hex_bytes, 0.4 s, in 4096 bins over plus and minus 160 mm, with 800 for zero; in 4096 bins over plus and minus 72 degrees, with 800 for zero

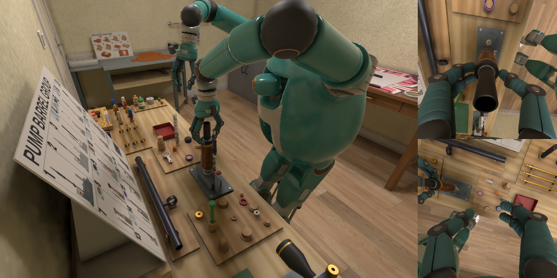R -101 285 841, -17 97 -20, -75 0 66, 45, tips 0 -32 146, 12 30 147, -12 30 147. L -10 415 656, -1 100 0, 83 0 56, 40, tips 0 29 145, 12 -29 146, -12 -28 146. Base. Camera 617, -1 54 84, 100 1 0

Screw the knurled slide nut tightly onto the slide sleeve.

800800800800800800A4980080080080080080080080080080B8018027FE7FB421D1D8007D0801800841801800824801800800800
